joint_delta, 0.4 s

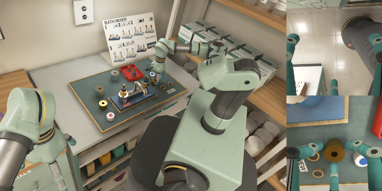R joints 102 90 -112 107 -122 97 -131, 342 -532 46, 0 0 -100, 47 -88 0, 51, tips 0 -34 146, 29 17 147, -29 17 146. L joints 116 53 -88 121 -110 126 -65, 379 246 271, 0 0 -100, 0 -100 0, 142, tips 0 82 147, 71 -41 147, -71 -41 147. Torso joints 372. Base. Camera 115 401 818, 21 -69 -69, -90 -42 14

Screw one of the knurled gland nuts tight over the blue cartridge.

R496501497501503487506488t500506500i494497500m506497500 B500500500
